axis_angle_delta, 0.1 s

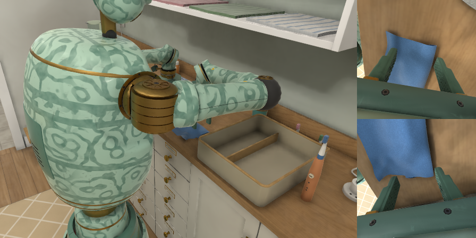R 434 -9 54, 0 0 -100, 100 -4 0, 61. L 429 224 54, -1 -1 -100, 100 -4 -1, 65. Base. Camera -200 -707 600, 52 70 -49, 81 -58 3

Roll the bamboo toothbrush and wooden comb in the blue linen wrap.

right position: 0.0 0.0 -1.9; rotation: -0.01 0.07 1.00 0.5; gripper: 6.4
left position: 0.4 0.3 -1.8; rotation: 0.69 -0.23 0.69 0.7
base: 0.0 0.0 0.0
